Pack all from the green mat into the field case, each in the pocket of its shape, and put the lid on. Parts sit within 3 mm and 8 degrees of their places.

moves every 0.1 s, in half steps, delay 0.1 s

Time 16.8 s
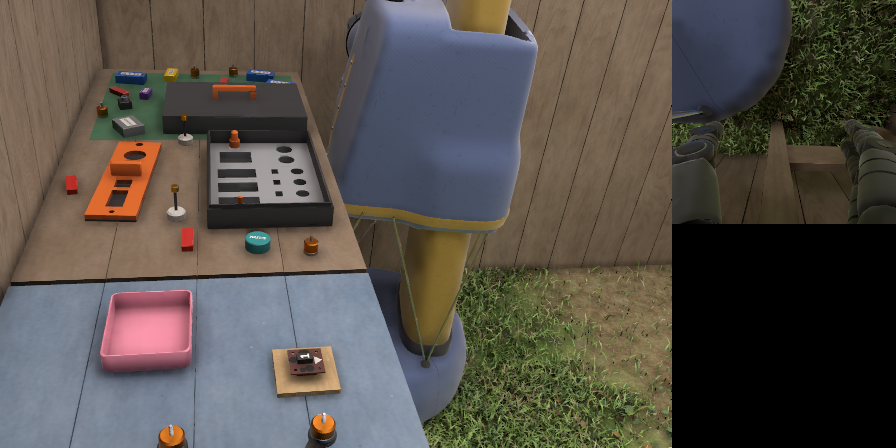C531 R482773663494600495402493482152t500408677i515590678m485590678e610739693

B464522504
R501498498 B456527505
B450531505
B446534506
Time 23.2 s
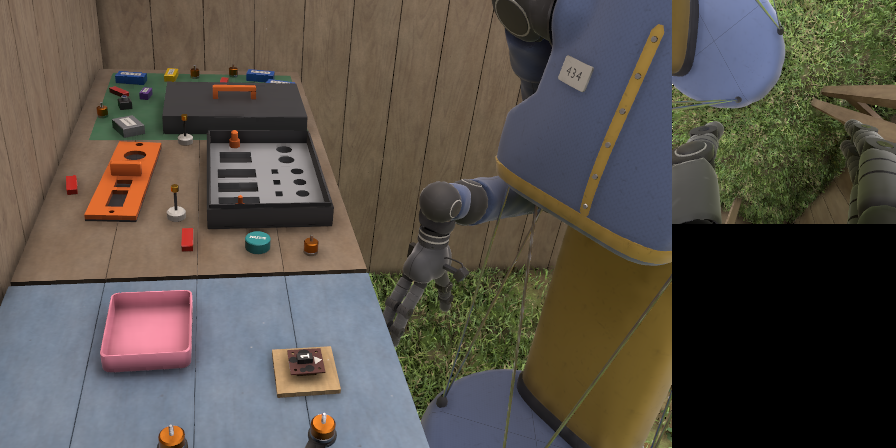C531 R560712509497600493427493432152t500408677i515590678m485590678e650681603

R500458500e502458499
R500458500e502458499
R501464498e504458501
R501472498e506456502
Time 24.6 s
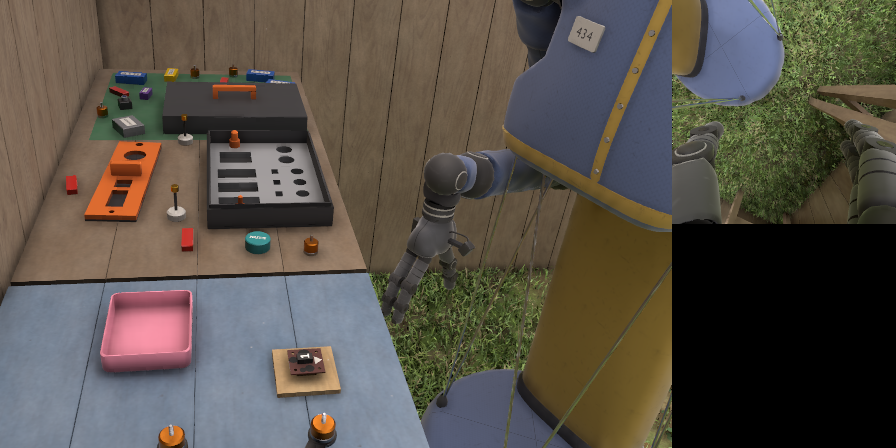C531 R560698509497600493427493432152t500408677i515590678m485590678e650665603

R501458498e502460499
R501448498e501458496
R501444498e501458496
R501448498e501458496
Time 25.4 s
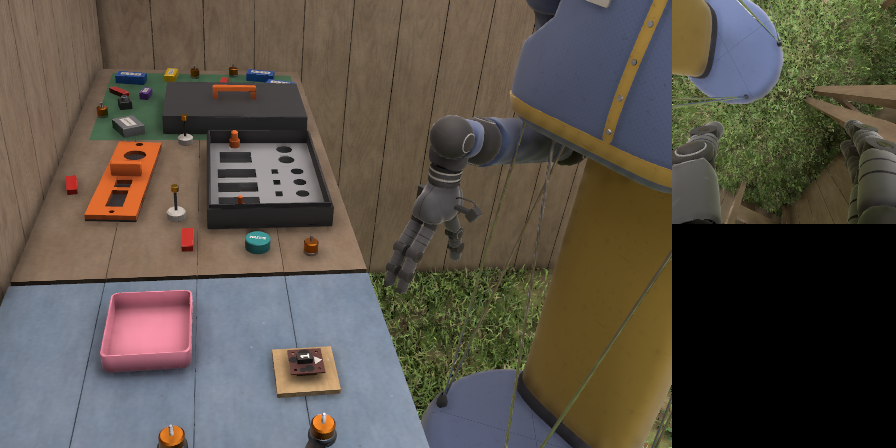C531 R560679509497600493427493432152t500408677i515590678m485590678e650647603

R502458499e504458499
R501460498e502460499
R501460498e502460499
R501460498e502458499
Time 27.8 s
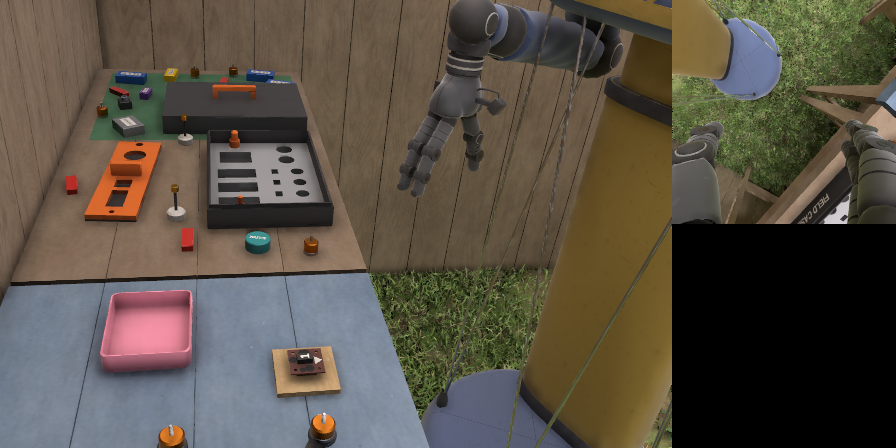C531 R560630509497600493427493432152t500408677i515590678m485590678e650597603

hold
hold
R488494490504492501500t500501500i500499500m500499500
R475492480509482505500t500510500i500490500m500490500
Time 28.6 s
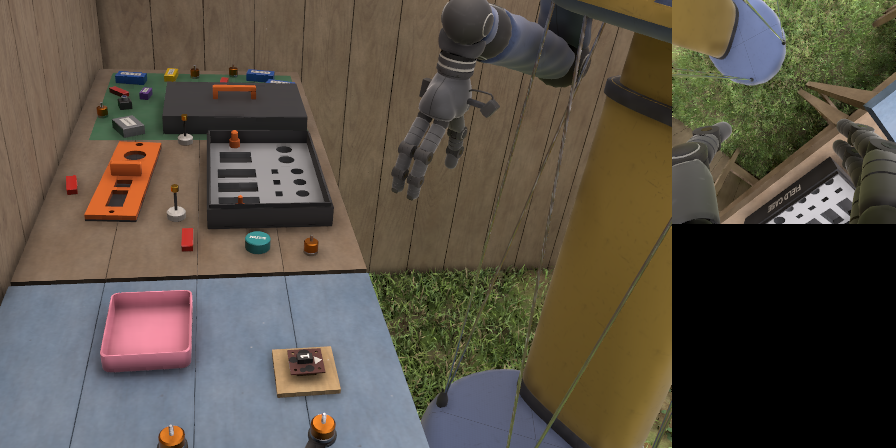C531 R548628502490600502447496416133t500421677i515576678m485576678e624607599

R426484448515450519500t500506500i500488500m500488500
R427482450513450521500t500506500i500488500m500488500
R429482453510450522500t500507500i500488500m500488500
R429482451510450522500t500508500i500488500m500488500
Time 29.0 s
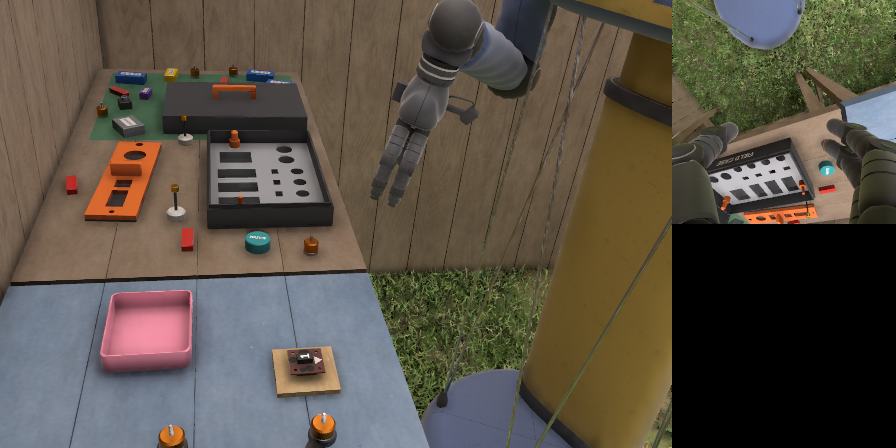C531 R532624492474596507481502402110t500430677i515562678m485562678e598610595

R429482451508450523500t500509500i500488500m500488500
R429484453503448524500t500509500i500488500m500488500
R428484455499448525500t500509500i500488500m500488500
R430482455499450525500t500509500i500488500m500488500
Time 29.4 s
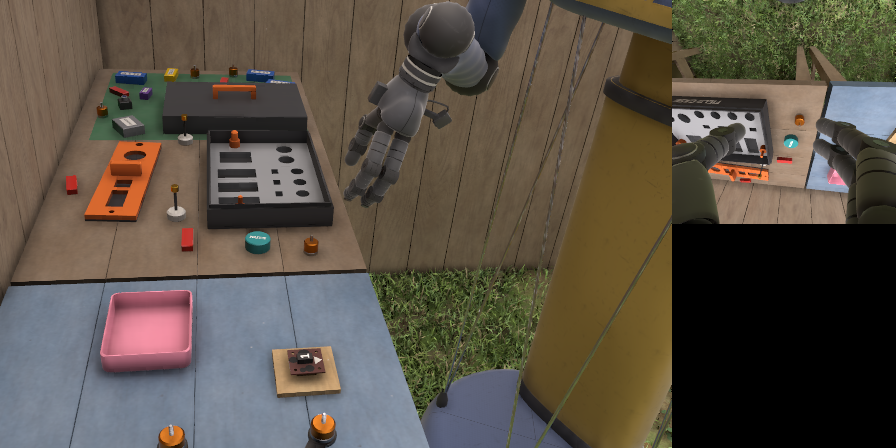C531 R515621481456590499518508402085t500440677i515547678m485547678e576608597

R430482455497450524500t500509500i500488500m500488500
R434484457493452523500t500511500i500488500m500488500e382446551
R451488468493464517500t500512500i500494500m500494500e401450543
R474492484495480509500t500512500i500495500m500495500e437464527
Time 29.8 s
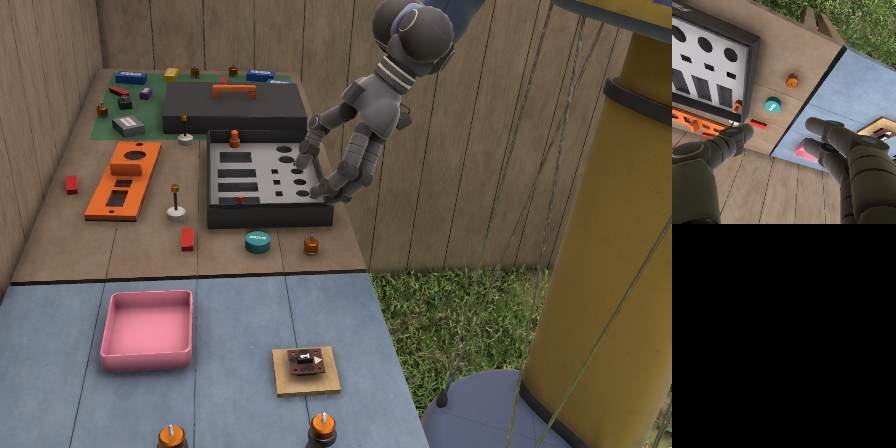C531 R500618472444580481548513413059t500452677i515533678m485533678e551597605

R491496489497488503500t500512500i500496500m500496500
R493494489497490503500t500512500
R491494489497490503500t500506499i500494499m500494499
R486494490497490503500t500502500i500499500m500499500
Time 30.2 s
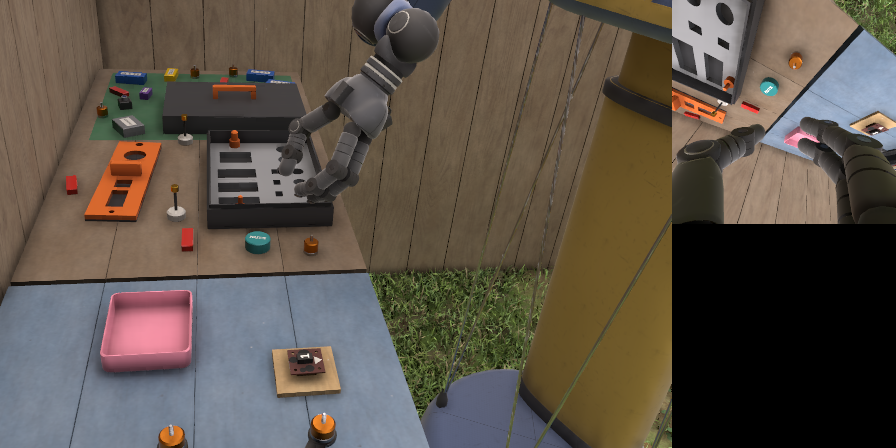C531 R496617469443578474556513418039t500467677i515529678m485529678e539591608

R488496486497488503500t500506498i500496499m500496499
R487494488496488505500t500502500i500502500m500502500
R487496494497490503500e379390528
R489498496498490501500e400398526
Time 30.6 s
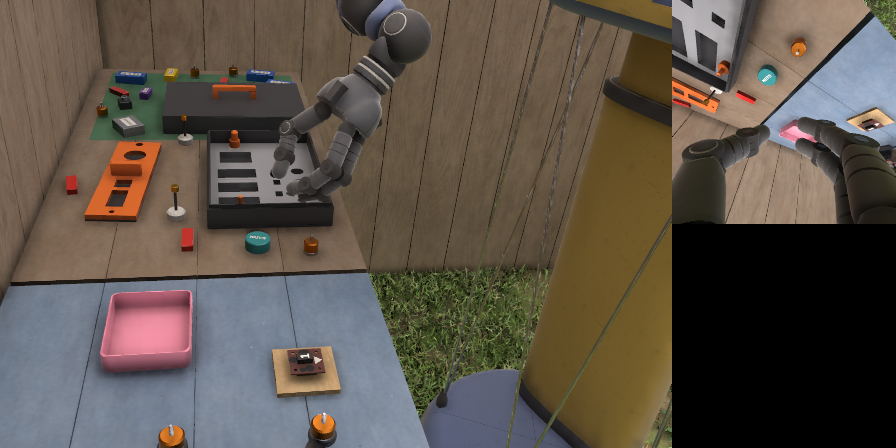C531 R493616466442575468561514422034t500471676i515527677m485527677e514572611

R492500498498490501500e421406520
R494496494498492501500
R491496495498492501500
R495498496499494502500
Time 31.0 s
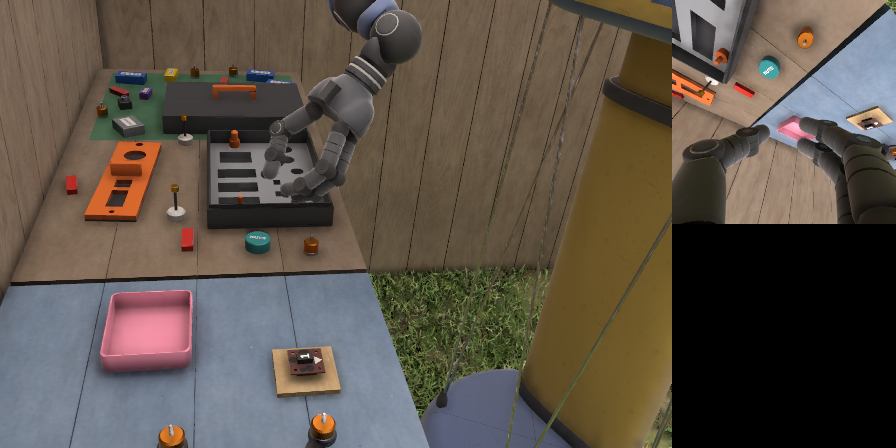C531 R490616466443574464565514425036t500470676i515529678m485529678e500556613

hold
hold
hold
R502496501
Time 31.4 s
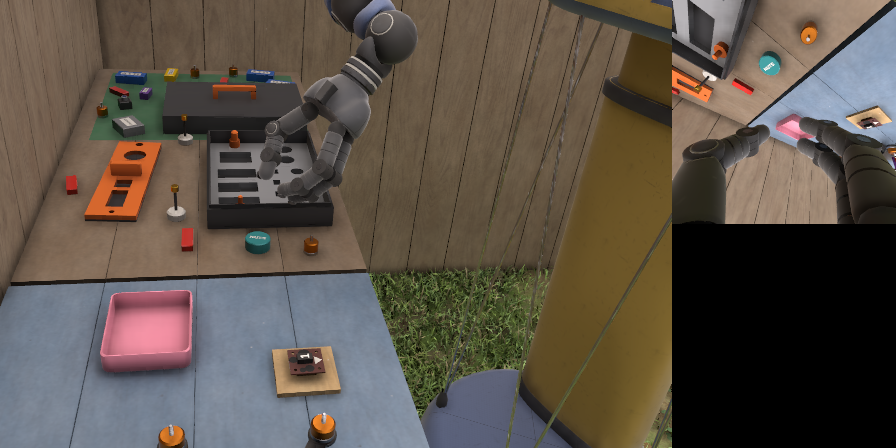C531 R490616465443573463566515427036t500470676i515529678m485529678e498554613

hold
Re485480502
Re473468494
Re469466491
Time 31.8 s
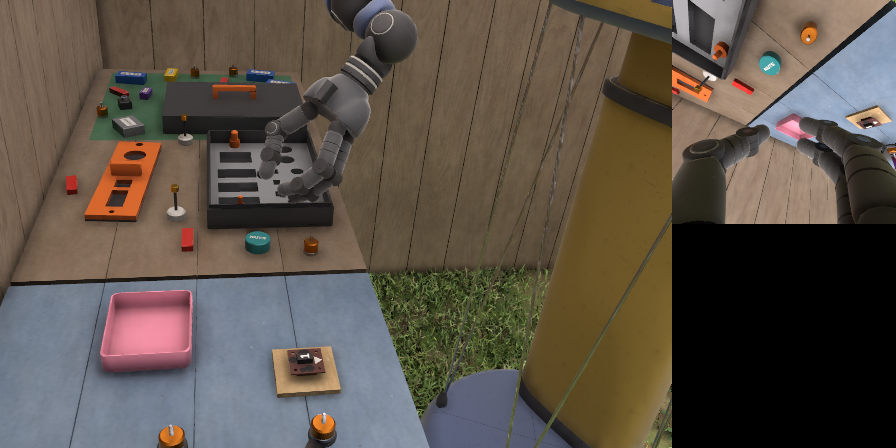C531 R489616466443573463566515427036t500470676i515529678m485529678e495550612

Re473472492
R504500499e472472489
Re472468489
Re473468487
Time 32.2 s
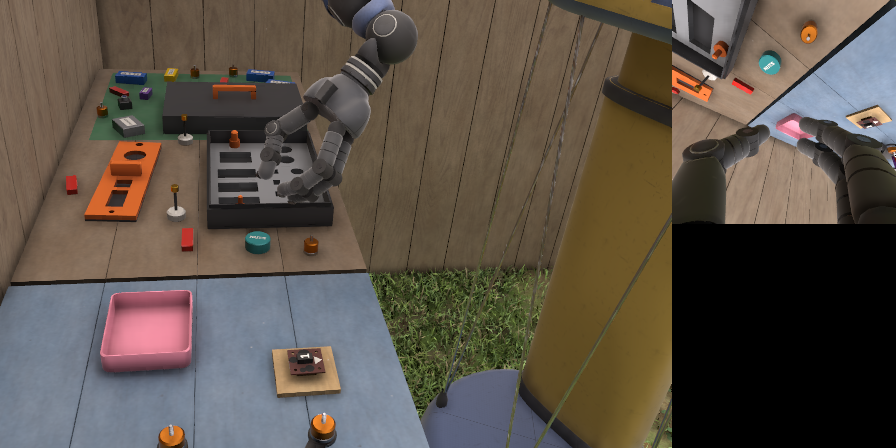C531 R489616465443573463566515427036t500470676i515529678m485529678e488544608

Re473466487
Re471466485
Re472466483
Re474470484
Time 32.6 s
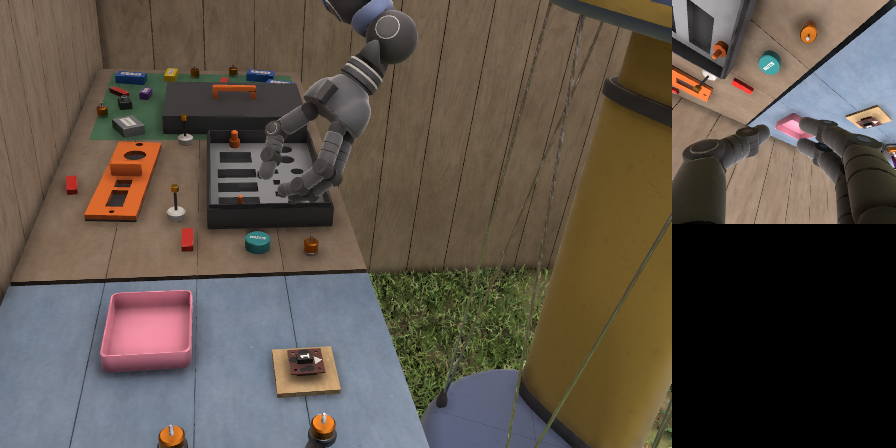C531 R490616465443573463566515427036t500470676i515529678m485529678e482537604

Re474466484
Re474466482
Re473464479
Re474464477
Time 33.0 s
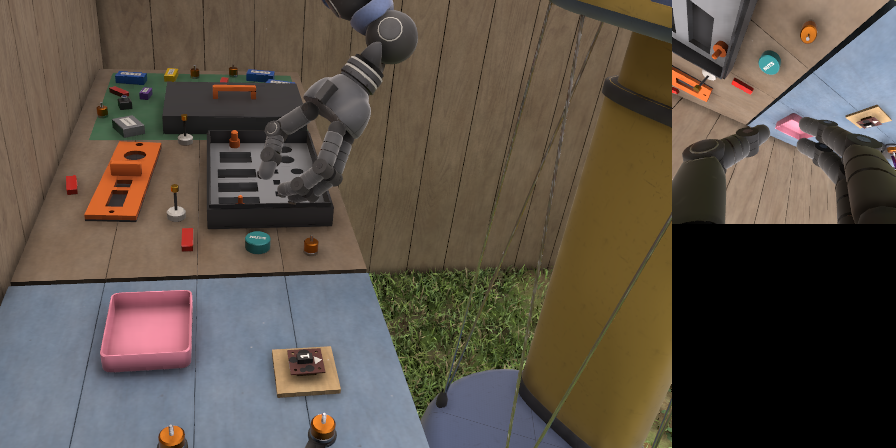C531 R490616465443573463567514427036t500470676i515529678m485529678e477530598

Re474462477
Re474460475
Re473458473
Re473460471
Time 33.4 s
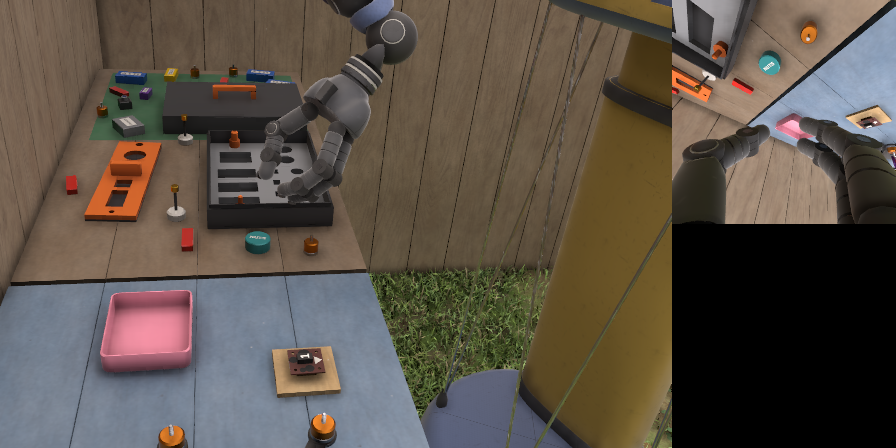C531 R489616465443573462567515427036t500470676i515529678m485529678e471521592

Re475460471
Re476458470
Re477456466
Re477456466
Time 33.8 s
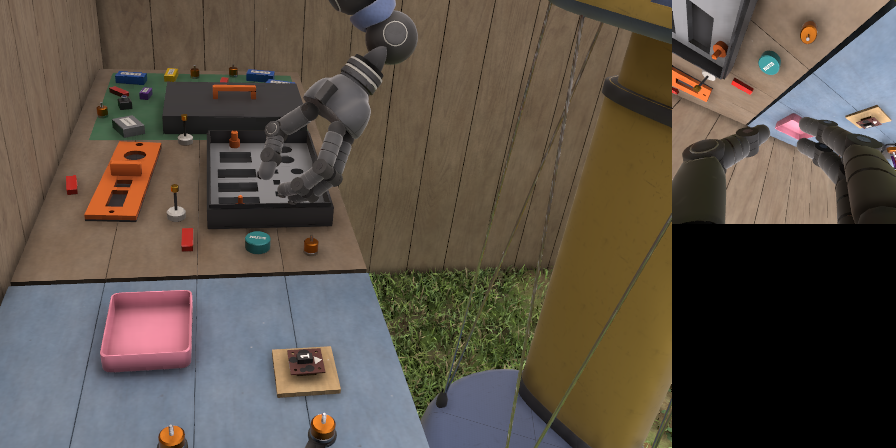C531 R489616465443573462567514427036t500470676i515529678m485529678e467513584

Re478454464
Re479452460
Re479452458
Re480452456
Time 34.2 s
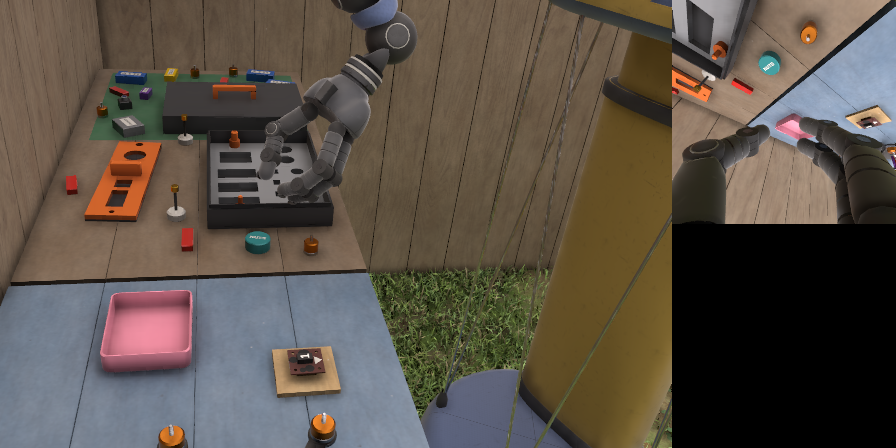C531 R489616465443573462567514427036t500470676i515529678m485529678e463504575

Re483454459
hold
hold
hold
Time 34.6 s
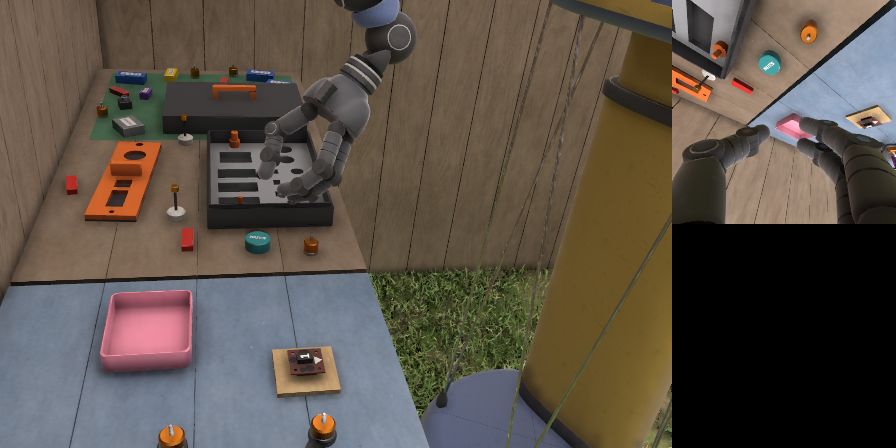C531 R489616466443573463567514427036t500470676i515529678m485529678e461499569

R504496499500500500500
hold
hold
R508500502506488495500t500502500i500499500m500499500e496468526
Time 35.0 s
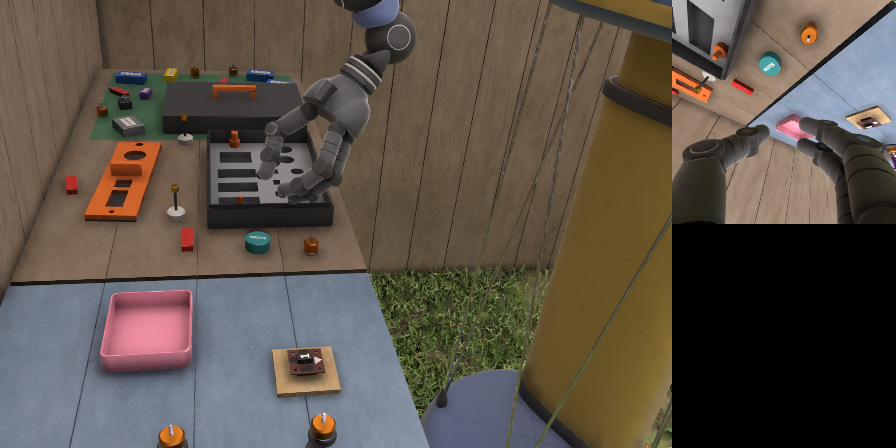C531 R489616466443573463567514427036t500470676i515529678m485529678e461499569

R509504505509474490500t500512497i500492498m500492498e501458563
R511502505511464485500t500503500i500498500m500498500e511476600
R513504506514454481500t500513496i500490498m500490498e522498611
R514508509518448482500t500496501i500501501m500501501e515488586
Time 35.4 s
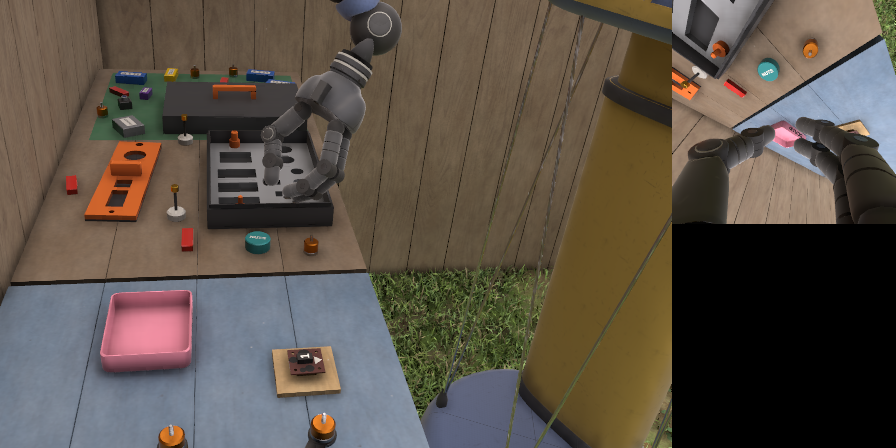C531 R492618467460582458583513446023t500478675i515524677m485524677e463494584

R514508509520446483500e507468544
R515510507524446484500t500493503
R515510505525448487500i500502501m500502501
R515512507526448489500e492480477
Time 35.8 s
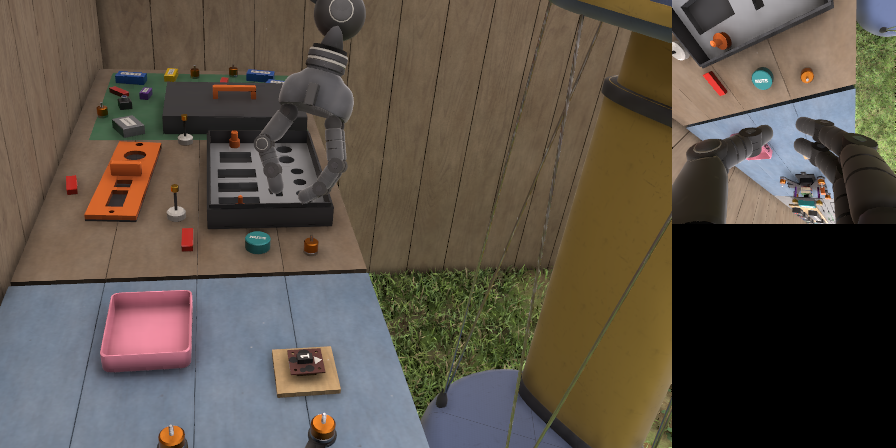C531 R495621469485591462598509484029t500473677i515525678m485525678e462488586

R514510509528448492500e492494470
R516512509528448496500
R517514505528448498500
R520520504529448501500
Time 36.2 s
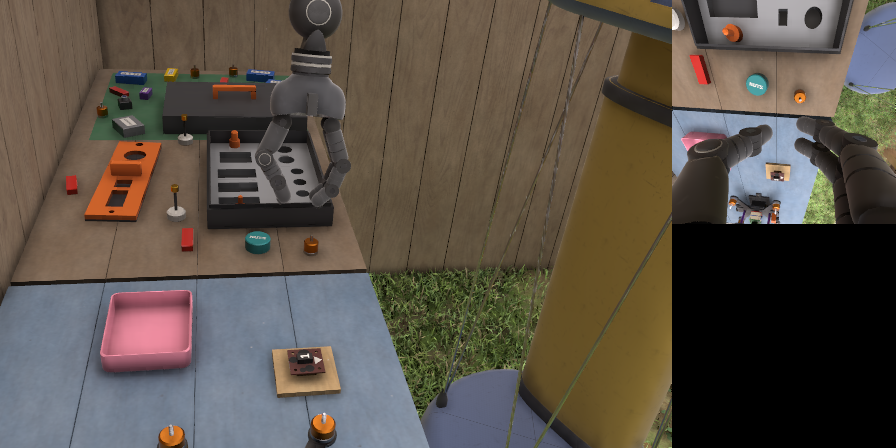C531 R498625471500597477597505523030t500473677i515525678m485525678e460485576

R517526505529448502500
R517536505525452506500
R517552505523458507500e499534414
R513556504517468507500e503552442
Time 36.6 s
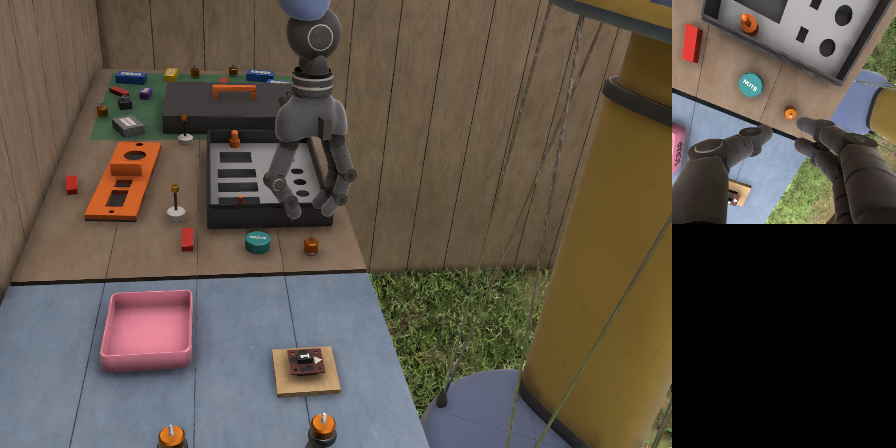C531 R501633473501600496583501555030t500473677i515525678m485525678e459487556

R508546500e506550473
R504526499504496501500
R504510501
hold
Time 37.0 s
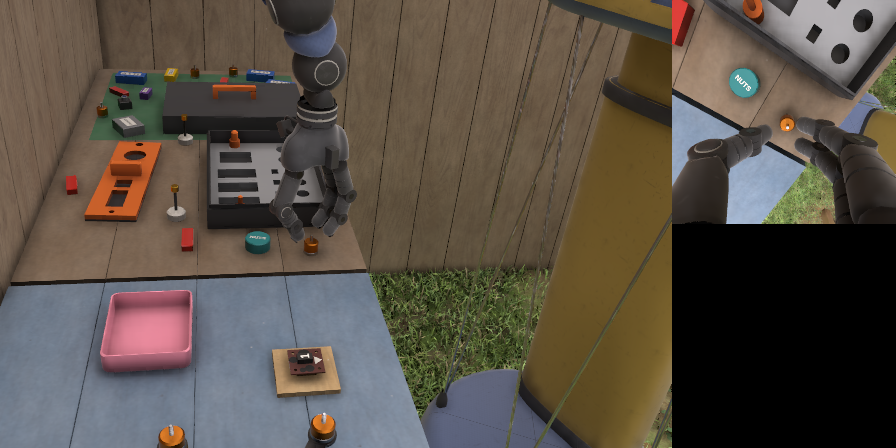C531 R501640473500600500579499561030t500473677i515525678m485525678e459494551

R502498499
hold
R502504501499500502500
R503516505498500501500
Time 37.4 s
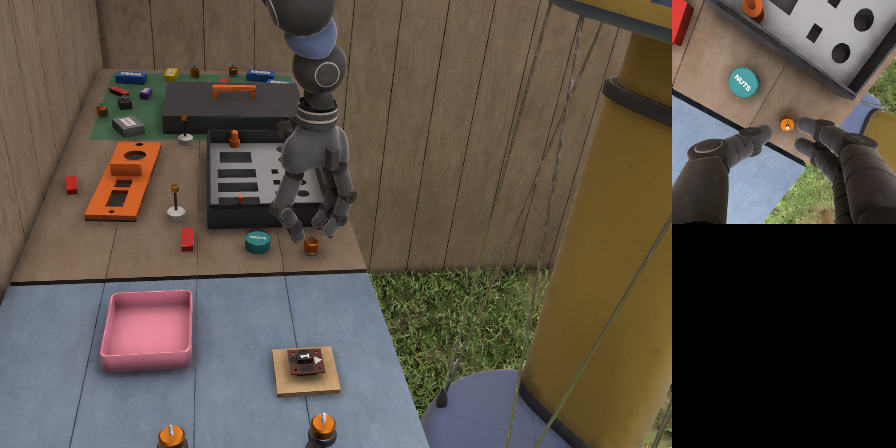C531 R501641473500600500579500561030t500473677i515525678m485525678e460494551

R502526507
R503530503
R502522501
hold
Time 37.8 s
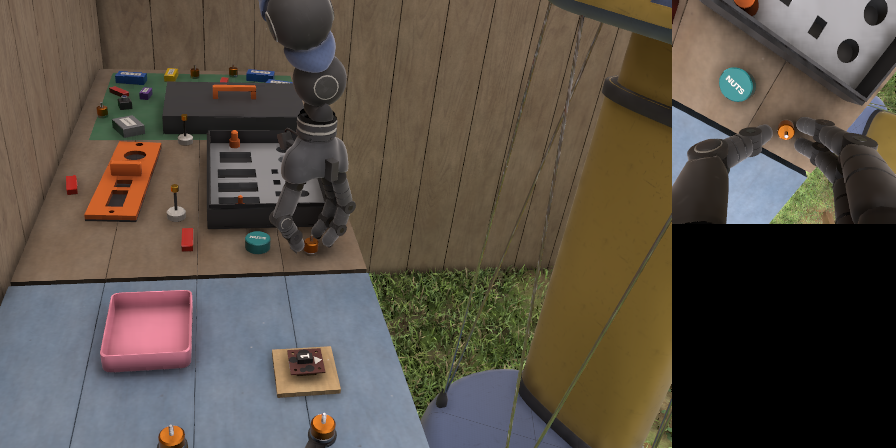C531 R501647474500600499579500561030t500473677i515525678m485525678e460498552

R502498499
hold
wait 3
R505496497
hold
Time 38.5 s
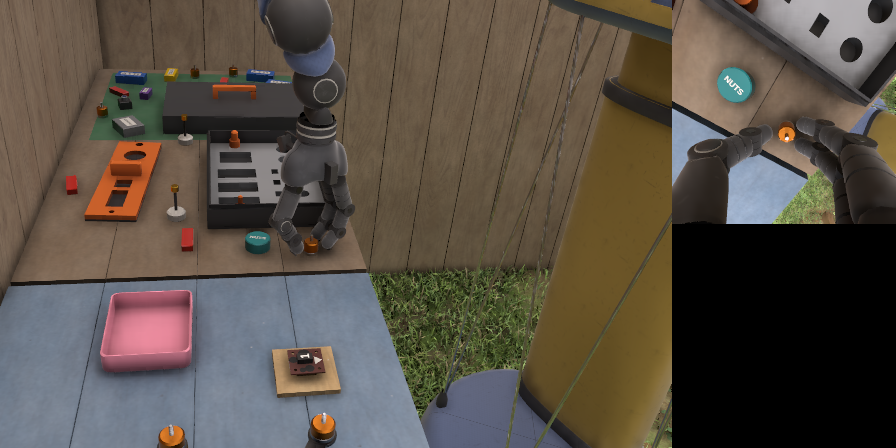C531 R501647474500600499579501561030t500473677i515525678m485525678e460498552

R504496499
hold
hold
Rt500505500i500496500m500496500
Rt500506500i500495500m500495500
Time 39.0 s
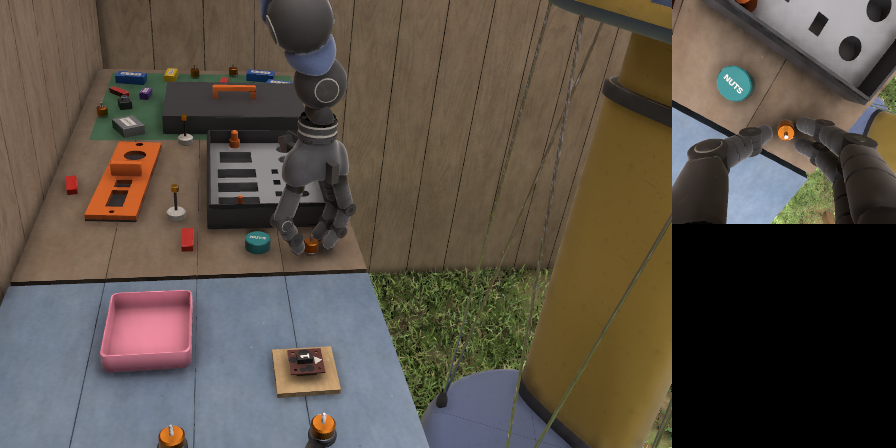C531 R502647474500600499579501561029t500473677i515525678m485525678e460498552

Rt500506500i500495500m500495500
Rt500506500i500495500m500495500
Rt500506500i500495500m500495500
Rt500501500i500499500m500495500
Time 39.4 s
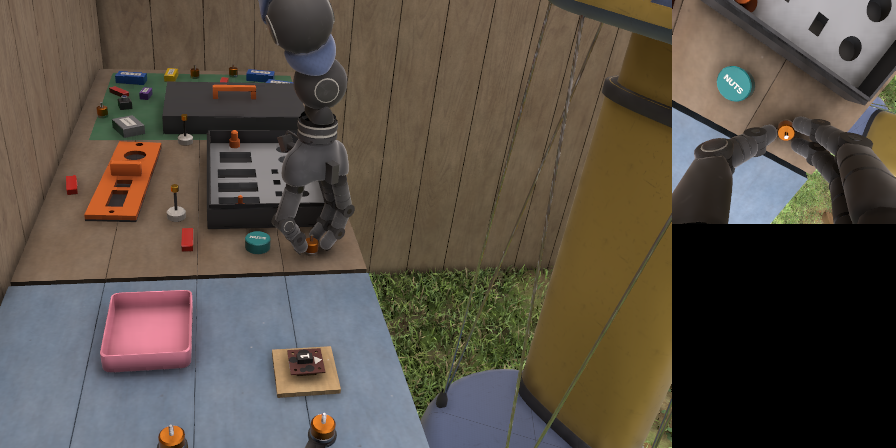C531 R502647474500600499579501561016t500481677i515520678m485519678e460498552

Rm500495500
Rt500504499i500497499m500499500
Rt500508498i500495499m500498499
Rt500509497i500494498m500497498
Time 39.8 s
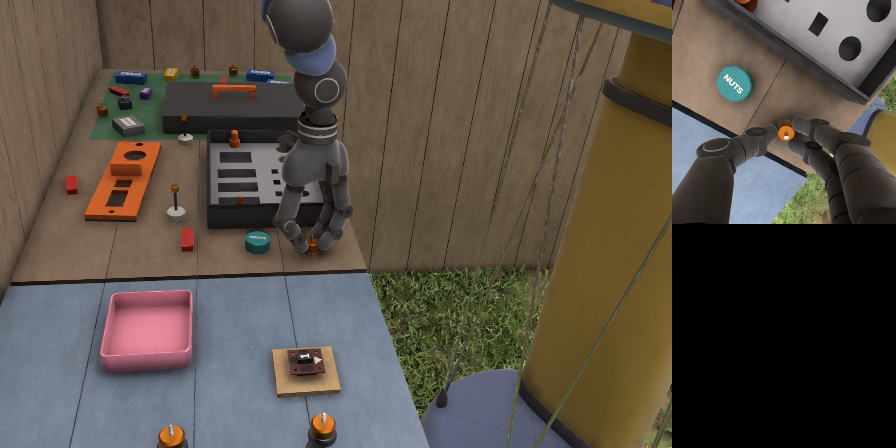C531 R502647474500600499579501561014t500481677i515520679m485517679e460498552

R502494499i500494498m500496498
R502482499i500493498m500495498
R502464501500496500500
R501444509500484500500e494456513
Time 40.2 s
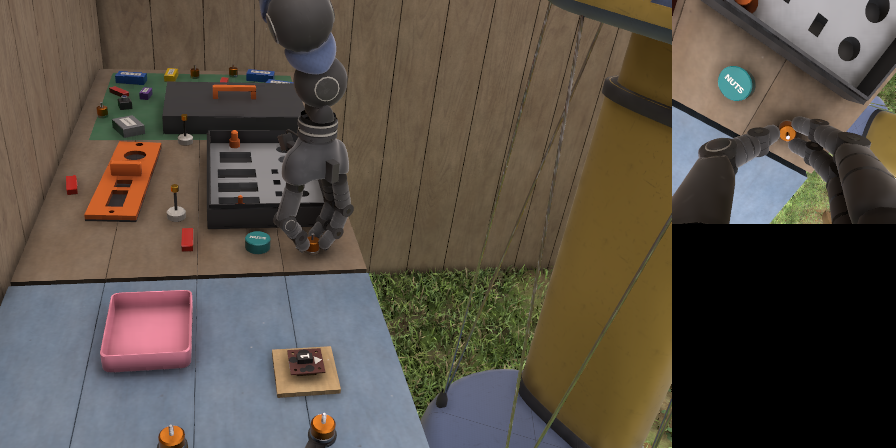C531 R502644474500600499579501561013t500483677i515519679m485517678e460496553

R501432517500472500500
R501440525500458500500
R501456530500450500500
R501470532502446501500t500508497i500492497m500494498e500492546
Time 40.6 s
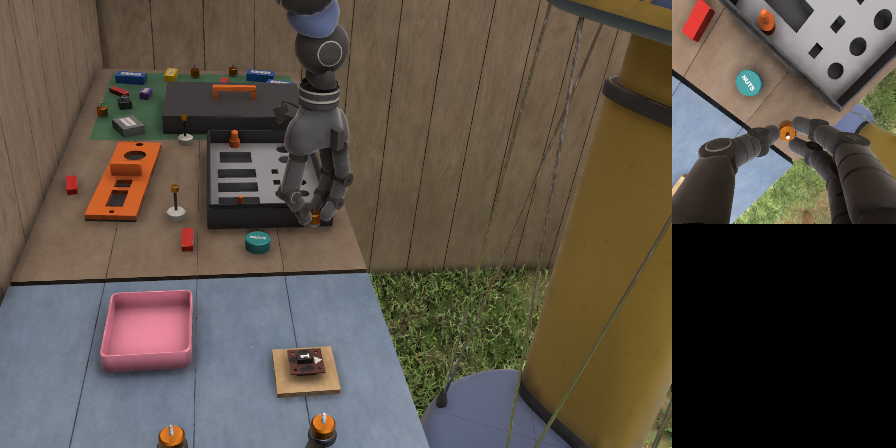C531 R501632478500600499562501579013t500483677i515519679m485517678e459486558

R501480532502444501500t500509497e503508551
R500488534500444500500e503496545
R501490532500446500500
R501492525500454500500
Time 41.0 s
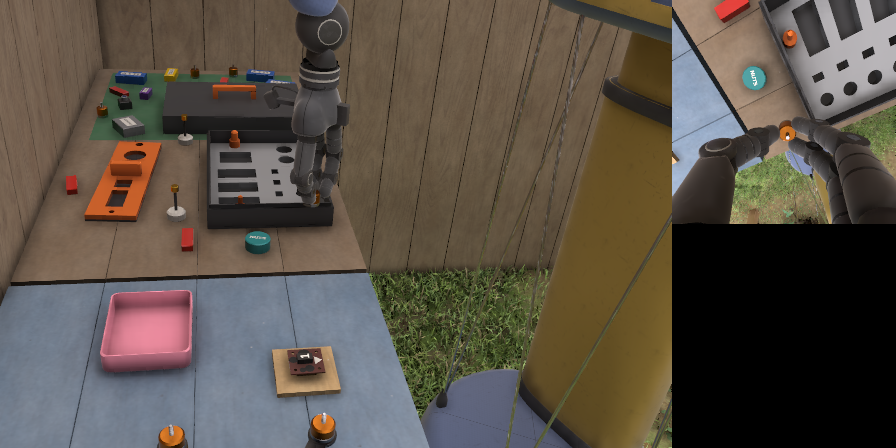C531 R501629485500600499525501597012t500483677i515519678m485517678e459484567

R502496520500462500500e503508537
R502498520500468500500e507524546
R502498520500470500500e507520538
R501498523500462500500
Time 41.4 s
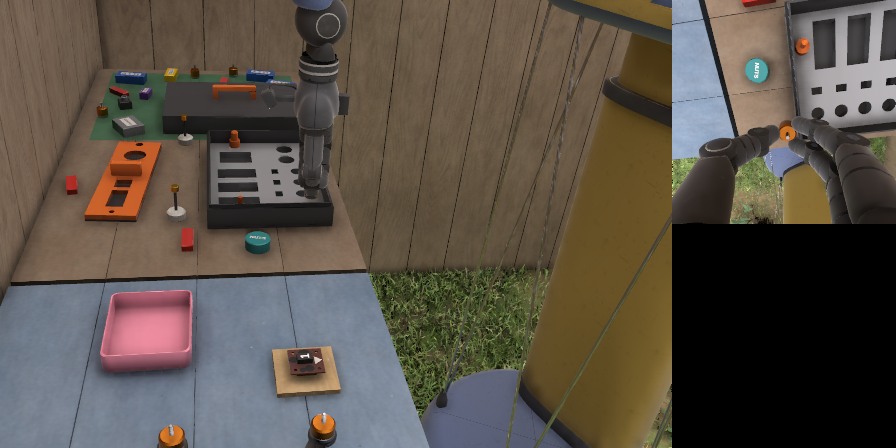C531 R501628490500600499498501600012t500483677i515519678m485517678e460487574

R502500528500452500500t500507497i500493498
R501502532500446500500m500495498
R503504532502444501500e507510538
R501508532500444500500t500508497i500492498m500494498e512522550
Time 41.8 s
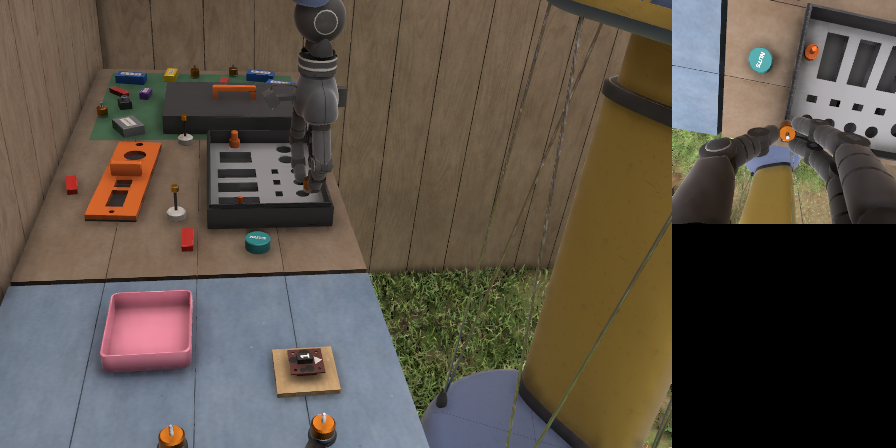C531 R501629496501600499462501593012t500483677i515519678m485517678e461487580

R501514532500446500500t500509497e512522543
R501526532500450500500i500492497e508516534
R501536525500458500500
R502536515500474500500
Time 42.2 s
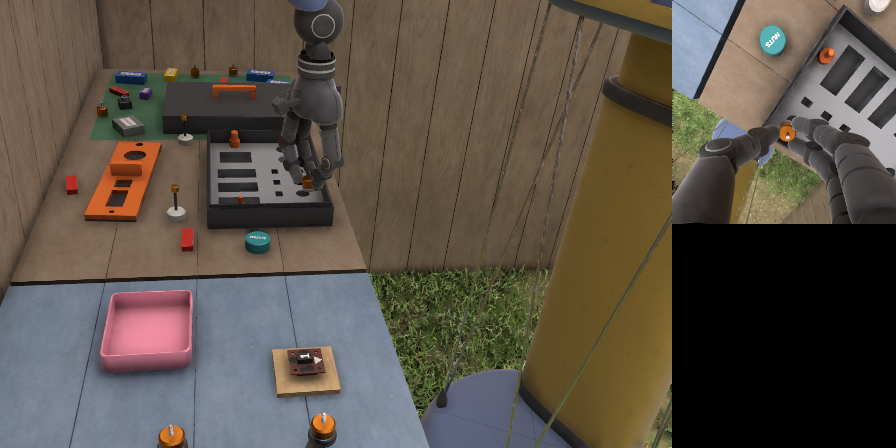C531 R500634503501600500430501572012t500483677i515519679m485517678e463491586

R503528503
R502514499t500507497i500493498m500495498
Ri500494498
hold
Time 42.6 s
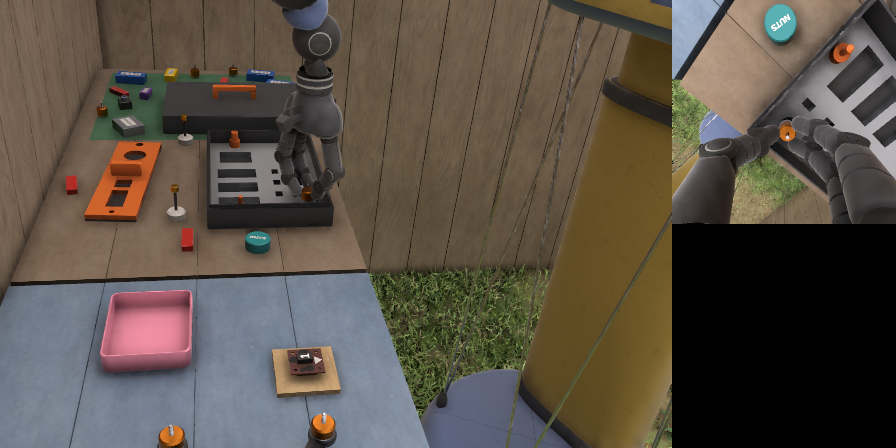C531 R500640504501600500425501566012t500483677i515519678m485517678e463493586

Rt500506498m500496499
R502498501499500502500
R499504502499498504500
R499510502e508522515
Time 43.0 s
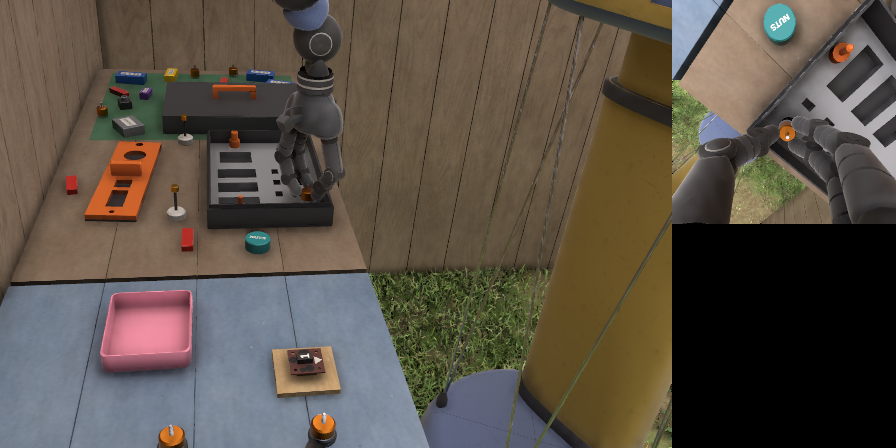C531 R500640504500600500425500566013t500483677i515519678m485517678e463494587

R501512502499500504500e511530520
R501512502e511528520
R504510501e509522513
R502508499
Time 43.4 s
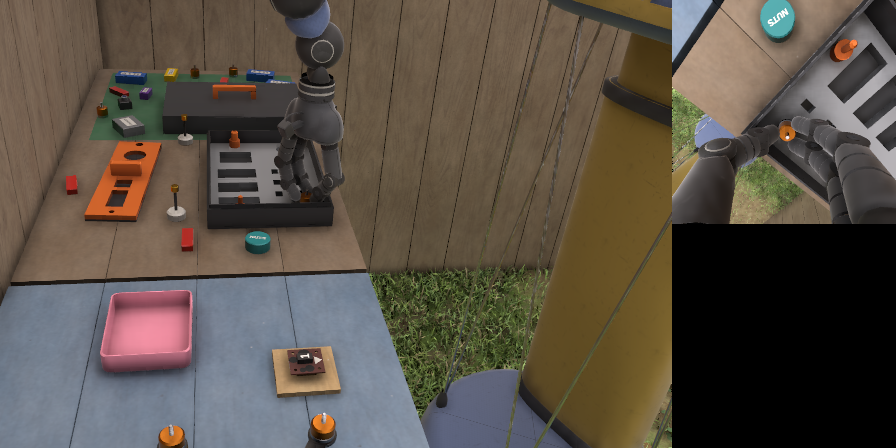C531 R500643505498600499425499566013t500483677i515519678m485517678e465499589

R502506499
hold
hold
hold
Rt500503499i500497499m500498499
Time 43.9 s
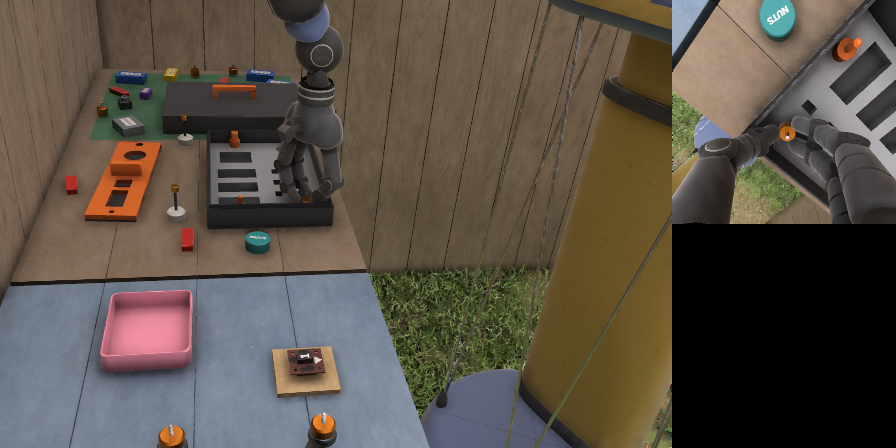C531 R500644505498600499425499566013t500483677i515519678m485517678e465500589

Rt500501500i500499500m500499500
Rt500498500i500502500m500502500
Rt500497500i500503500m500503500
Rt500496500i500504500m500504500
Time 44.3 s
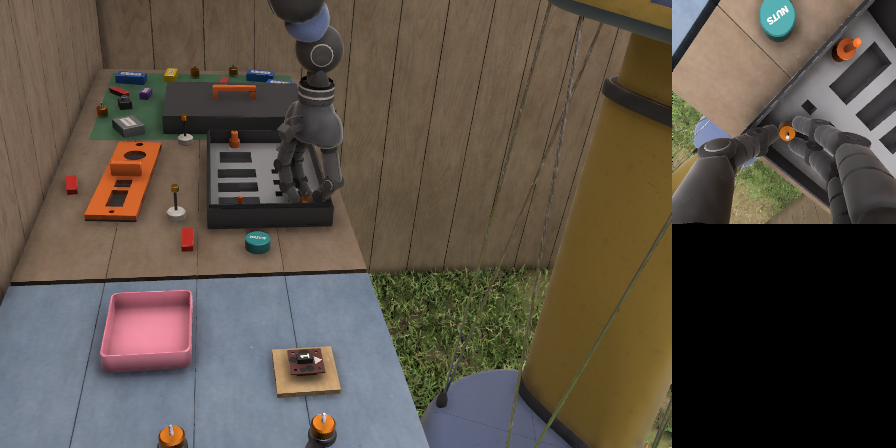C531 R500644505498600499425499566017t500481677i515521679m485519678e465500589

Rt500496500m500504500
Rt500496500i500501500m500502500
Rm500501500
Rt500496500
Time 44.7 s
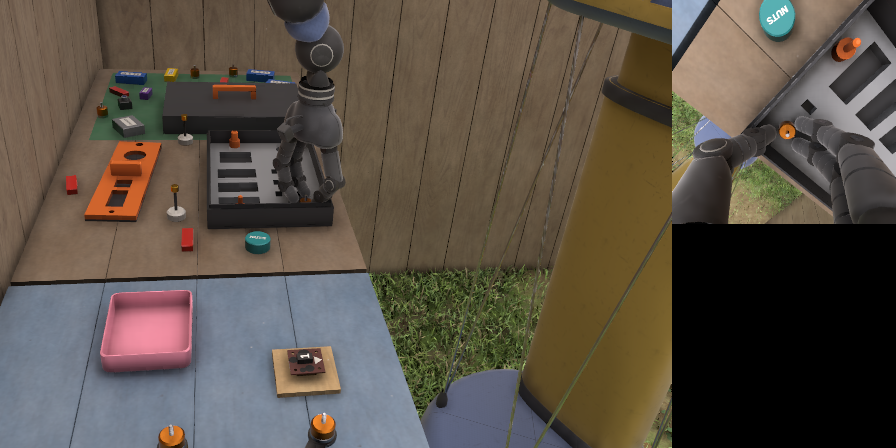C531 R499644505498600499425499566022t500478677i515523679m485522678e465500590

hold
R502488499
R502472499t500497500
R497452510502504501500
R489436528502508501500t500501500i500499500
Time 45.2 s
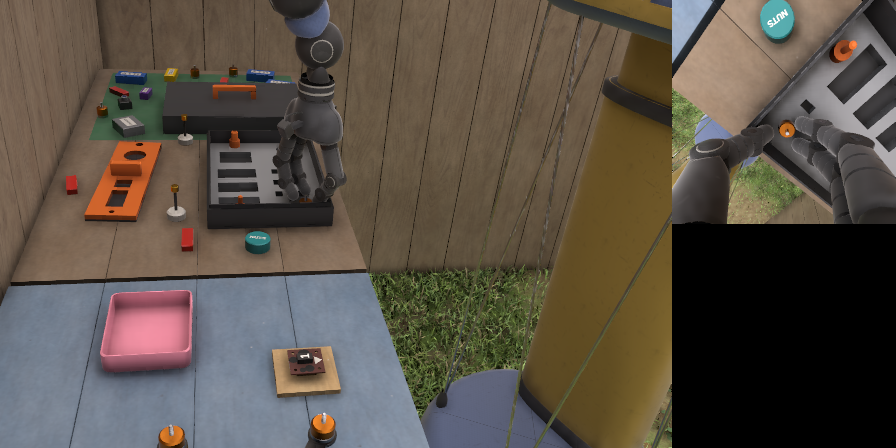C531 R499640505498600499425499566026t500474677i515523679m485522678e465497591

R477432556500516500500t500502500i500499499
R465442586501526498500e536452616
R453460605502532499500e547460627
R449478612502534501500e558472631
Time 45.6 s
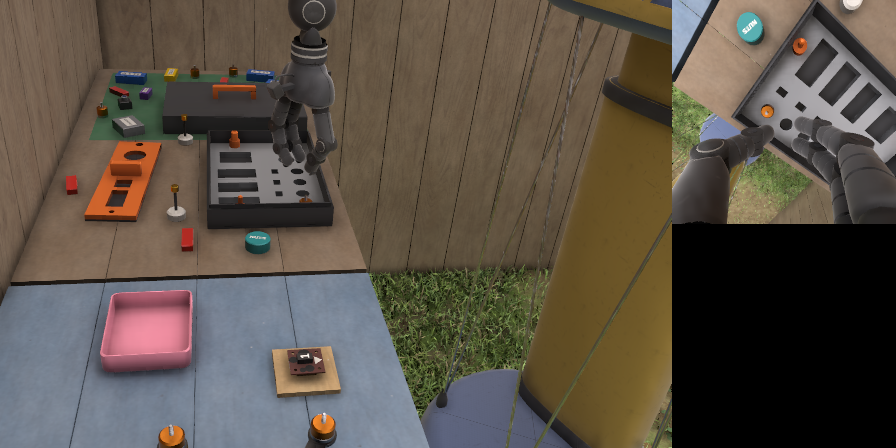C531 R493628519499600499435500576023t500476677i515522678m485522678e472487613

R448490614502534501500e567484629
R448496614500534500500e572484619
R448498614500534500500
R448496614502534501500
